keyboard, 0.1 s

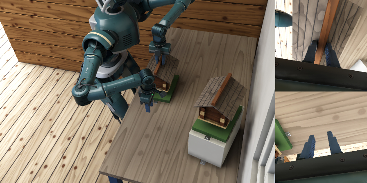R -42 1201 1067, 0 100 0, -32 0 -95, 31. L 30 1155 1358, 0 100 0, 95 0 -32, 23. Base. Camera 1359, -6 71 70, 100 8 0

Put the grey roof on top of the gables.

L> z5
